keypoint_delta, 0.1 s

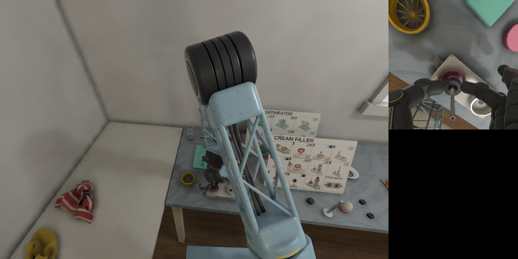R 103 861 487, 1 100 1, 86 -2 51, 27, tips 0 -27 157, 30 94 176, 0 23 160, -30 101 174. Base. Camera 1737, 0 68 73, 100 0 0

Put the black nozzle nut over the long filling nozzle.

R499501498500500498499500499t500499500i500502500m500501500r500501500 B500500500
